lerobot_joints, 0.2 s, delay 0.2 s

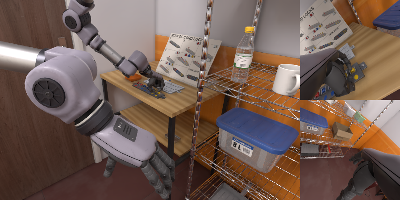R joints -58 0 137 0 -42 0, 167 -270 969, 0 0 -100, 100 0 0, 96, tips 15 -12 123, 26 105 124, 5 106 125, -16 106 122, -40 102 103. L joints -45 18 95 -36 -33 88, 162 428 828, 0 0 -100, -71 -70 0, 5, tips 15 -34 108, 22 -63 113, 5 -43 74, -11 -40 66, -27 -38 59. Torso joints 638. Base. Camera 219 -541 1273, -8 89 -45, 100 9 -1
{"right_j1.pos": -57.9, "right_j2.pos": 0.0, "right_j3.pos": 137.1, "right_j4.pos": 0.0, "right_j5.pos": -42.3, "right_j6.pos": 0.0, "right_grip.pos": 100, "right_thumb_x.pos": 15.0, "right_thumb_y.pos": -12.1, "right_thumb_z.pos": 123.1, "right_index_x.pos": 25.9, "right_index_y.pos": 105.4, "right_index_z.pos": 124.4, "right_middle_x.pos": 5.0, "right_middle_y.pos": 106.4, "right_middle_z.pos": 125.3, "right_ring_x.pos": -16.1, "right_ring_y.pos": 106.2, "right_ring_z.pos": 121.7, "right_little_x.pos": -39.7, "right_little_y.pos": 102.0, "right_little_z.pos": 103.2, "left_j1.pos": -45.4, "left_j2.pos": 17.6, "left_j3.pos": 94.9, "left_j4.pos": -36.4, "left_j5.pos": -33.3, "left_j6.pos": 87.7, "left_grip.pos": 5, "left_thumb_x.pos": 15.3, "left_thumb_y.pos": -33.6, "left_thumb_z.pos": 108.4, "left_index_x.pos": 22.2, "left_index_y.pos": -63.0, "left_index_z.pos": 113.1, "left_middle_x.pos": 5.0, "left_middle_y.pos": -43.4, "left_middle_z.pos": 73.8, "left_ring_x.pos": -11.3, "left_ring_y.pos": -40.3, "left_ring_z.pos": 65.8, "left_little_x.pos": -27.1, "left_little_y.pos": -37.7, "left_little_z.pos": 59.2, "t1.pos": 637.9, "forward.pos": 0.0, "left.pos": 0.0, "turn_left.pos": 0.0}

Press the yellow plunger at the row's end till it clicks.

{"right_j1.pos": -57.9, "right_j2.pos": -0.1, "right_j3.pos": 137.1, "right_j4.pos": 0.0, "right_j5.pos": -42.3, "right_j6.pos": 0.0, "right_grip.pos": 100, "right_thumb_x.pos": 15.0, "right_thumb_y.pos": -12.0, "right_thumb_z.pos": 123.1, "right_index_x.pos": 25.9, "right_index_y.pos": 105.4, "right_index_z.pos": 124.4, "right_middle_x.pos": 5.0, "right_middle_y.pos": 106.3, "right_middle_z.pos": 125.3, "right_ring_x.pos": -16.1, "right_ring_y.pos": 106.2, "right_ring_z.pos": 121.8, "right_little_x.pos": -39.7, "right_little_y.pos": 102.0, "right_little_z.pos": 103.2, "left_j1.pos": -46.4, "left_j2.pos": 18.2, "left_j3.pos": 97.0, "left_j4.pos": -35.4, "left_j5.pos": -34.4, "left_j6.pos": 87.2, "left_grip.pos": 5, "left_thumb_x.pos": 15.2, "left_thumb_y.pos": -33.8, "left_thumb_z.pos": 108.4, "left_index_x.pos": 22.4, "left_index_y.pos": -62.1, "left_index_z.pos": 111.3, "left_middle_x.pos": 5.0, "left_middle_y.pos": -43.5, "left_middle_z.pos": 73.3, "left_ring_x.pos": -11.4, "left_ring_y.pos": -40.2, "left_ring_z.pos": 65.9, "left_little_x.pos": -27.1, "left_little_y.pos": -37.7, "left_little_z.pos": 59.3, "t1.pos": 638.0, "forward.pos": 0.1, "left.pos": 0.0, "turn_left.pos": 0.0}
